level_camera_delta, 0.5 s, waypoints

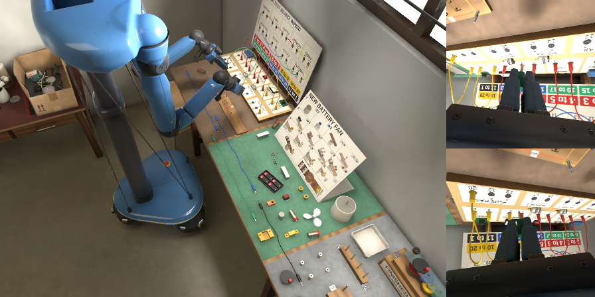R 90 1186 1273, 43 77 48, -75 0 67, 10. L 12 1188 1471, 64 77 -4, 7 0 100, 10. Base. Camera 1339, 0 80 61, 100 0 0

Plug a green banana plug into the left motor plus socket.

R562568526500500500490 L560568526500500500490 B500500500
